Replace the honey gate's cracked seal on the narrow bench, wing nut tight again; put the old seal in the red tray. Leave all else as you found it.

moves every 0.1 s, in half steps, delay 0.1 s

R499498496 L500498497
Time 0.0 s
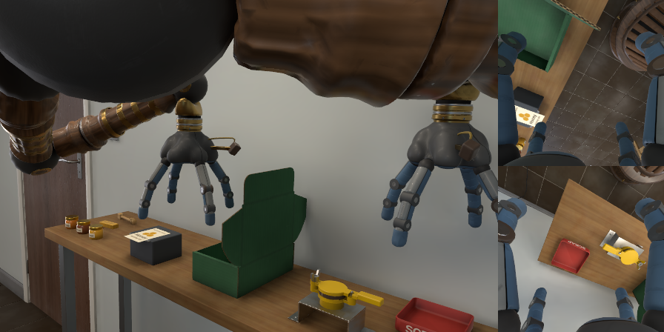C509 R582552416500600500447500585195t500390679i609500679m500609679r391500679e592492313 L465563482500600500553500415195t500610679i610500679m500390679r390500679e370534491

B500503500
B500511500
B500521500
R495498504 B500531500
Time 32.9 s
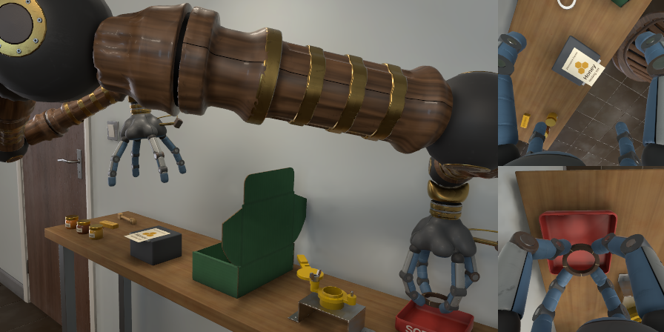C509 R602604451500600500400500492049t500466677i534501678m500535677r465502677e558508360 L426555545512599498558491419195t500610679i610500679m500390679r390500679e326534537

R503546497
R499536496
R497522497t500529484i457500473m499458474r543499473
R497510497t500511495i482500492m500482492r518500492
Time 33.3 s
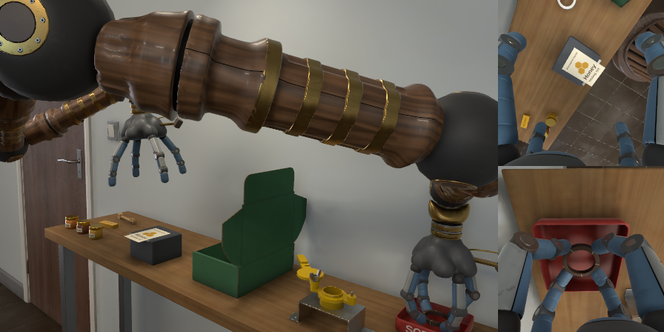C509 R603613451500600500400500492049t500466677i534501678m501535677r465502677e557512362 L426555545512599498558491419195t500610679i610500679m500390679r390500679e326534537

Rt500499500i500501500m500500501r500500501
R500498497t500499500i501500500m500501500r499500500
Rt500499500i501500500m500501500r499500500
Rt500499499i501500499m500501499r499500499
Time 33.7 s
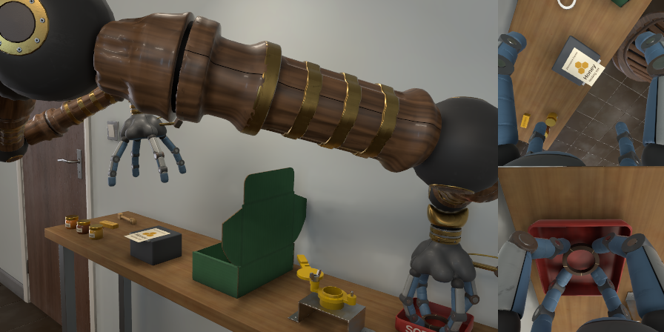C509 R603614451500600500400500492054t500463678i536502678m501537679r463502679e557513362 L426555545512599498558491419195t500610679i610500679m500390679r390500679e326534537

Rt500498499i501500499m500502499r498500499
Ri501500499
Rt500499500
Ri503499501
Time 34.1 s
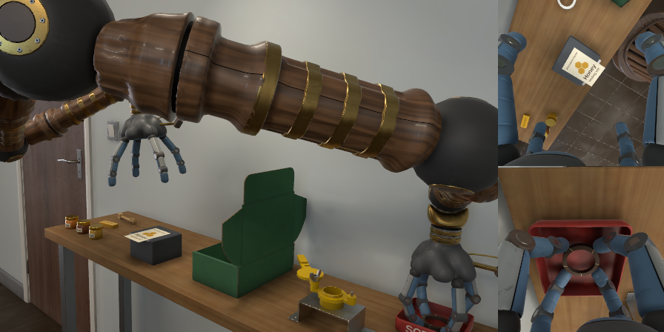C509 R603614451500600500400500492058t500462677i537502677m501539677r461502678e557513362 L426555545512599498558491419195t500610679i610500679m500390679r390500679e326534537

Rt500498501i504499501m500502501r498499501
Rt500497502
Rm499502501r498498501
R497496497t500496501i504499501m499504501r496499501
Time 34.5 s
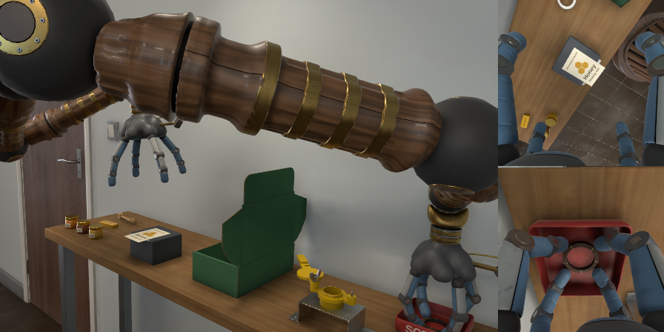C509 R603614451500600500400500492062t500459679i541501678m501541678r459501678e557513362 L426555545512599498558491419195t500610679i610500679m500390679r390500679e326534537

R488478502t500495500i506499500m500506500r494499500
R477456509m500505500r495500500
R463428516t500497500i503500500e509458498
R453408522e510450502
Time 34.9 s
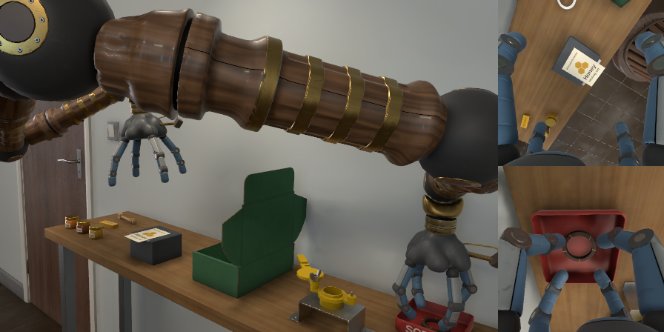C509 R598605454501600500400501492073t500454679i546500678m500546679r454500679e558507360 L426555545512599498558491419195t500610679i610500679m500390679r390500679e326534537

R449398523e508448503
R445398525e505448503
R444400527e503450510
R440404528e501452517
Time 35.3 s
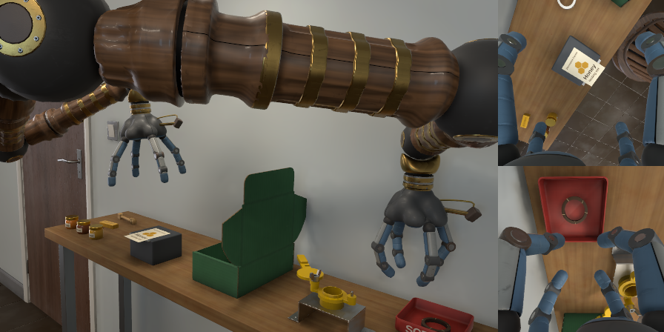C509 R587583460501600501400501492073t500454679i547500679m500546679r454500679e560495359 L426555545512599498558491419195t500610679i610500679m500390679r390500679e326534537

R432406529e501450520
R425406532e498452523
R418410533e496454529
R415412536
